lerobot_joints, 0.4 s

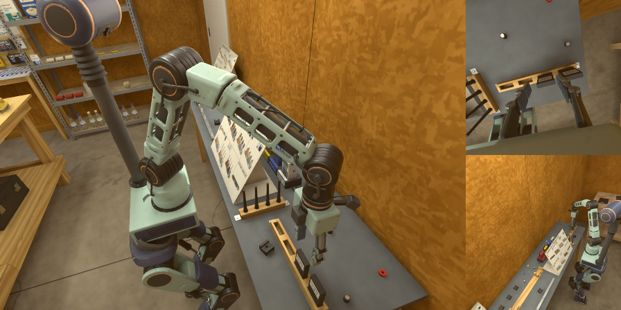R joints 50 23 3 98 -2 59 -44, 360 -359 992, 0 0 -100, -3 -100 0, 65. Torso joints 329. Base. Camera 114 -658 1590, 18 77 -61, 95 -30 -9
{"j1.pos": 49.6, "j2.pos": 22.8, "j3.pos": 3.0, "j4.pos": 98.2, "j5.pos": -1.6, "j6.pos": 59.2, "j7.pos": -44.4, "grip.pos": 47, "t1.pos": 329.5, "forward.pos": 0.0, "left.pos": 0.0, "turn_left.pos": 0.0}

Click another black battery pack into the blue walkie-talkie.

{"j1.pos": 49.7, "j2.pos": 23.0, "j3.pos": 2.8, "j4.pos": 98.2, "j5.pos": -1.9, "j6.pos": 58.7, "j7.pos": -44.5, "grip.pos": 47, "t1.pos": 329.5, "forward.pos": -0.2, "left.pos": 0.3, "turn_left.pos": 0.0}
